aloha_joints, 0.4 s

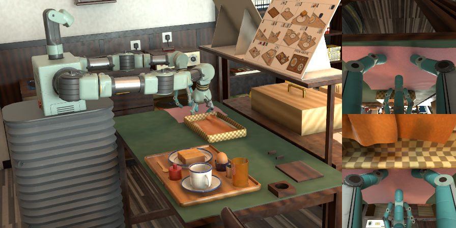R joints 85 8 -87 41 -104 90 37, 661 -19 21, 2 37 -93, -85 50 18, 49, tips 0 -31 147, 29 18 147, -28 16 147. L joints 85 17 -86 33 -104 99 11, 673 157 21, -1 -37 -93, 89 42 -18, 49, tips 0 32 147, 29 -18 147, -27 -16 147. Torso joints 241. Base. Camera -201 -2000 702, 32 90 -30, 93 -36 -6
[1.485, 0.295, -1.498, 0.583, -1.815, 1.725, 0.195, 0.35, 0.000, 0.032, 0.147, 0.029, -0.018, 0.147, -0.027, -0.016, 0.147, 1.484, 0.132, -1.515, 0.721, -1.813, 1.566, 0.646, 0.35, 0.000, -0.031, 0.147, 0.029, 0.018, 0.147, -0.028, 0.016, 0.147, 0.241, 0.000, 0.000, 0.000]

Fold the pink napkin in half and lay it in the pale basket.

[1.472, 0.343, -1.489, 0.676, -1.816, 1.706, 0.247, 0.22, 0.000, 0.023, 0.145, 0.019, -0.011, 0.145, -0.017, -0.009, 0.145, 1.474, 0.171, -1.511, 0.805, -1.822, 1.545, 0.700, 0.01, 0.000, -0.008, 0.139, 0.002, 0.001, 0.136, -0.001, 0.001, 0.135, 0.241, 0.000, 0.000, 0.001]
